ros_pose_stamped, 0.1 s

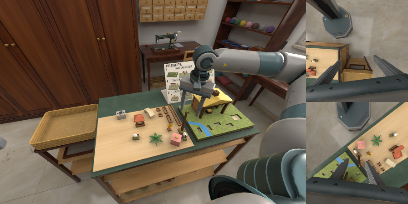R 417 -386 1024, 1 -2 -100, 84 54 0, 64. L 462 317 1150, 0 0 -100, 0 100 0, 128. Base. Head -27 41. Camera 129 -38 1447, 67 -34 -66, -45 -89 0
right_pose: {position: {x: 0.4173, y: -0.3861, z: 1.0237}, orientation: {x: 0.481, y: 0.877, z: -0.006, w: 0.008}}
right_gripper: {position: 0.0639}
left_pose: {position: {x: 0.4624, y: 0.3173, z: 1.1499}, orientation: {x: 0.001, y: -1.000, z: 0.000, w: 0.001}}
left_gripper: {position: 0.1280}
base: {forward: 0.0000, left: 0.0000, turn_left: 0.000}
head: {pan: -0.471, tilt: 0.724}

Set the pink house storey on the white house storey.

right_pose: {position: {x: 0.4063, y: -0.3432, z: 0.9709}, orientation: {x: 0.425, y: 0.905, z: -0.001, w: 0.003}}
left_pose: {position: {x: 0.4623, y: 0.3172, z: 1.1498}, orientation: {x: 0.001, y: -1.000, z: 0.000, w: 0.002}}
base: {forward: -0.0002, left: 0.0000, turn_left: 0.000}
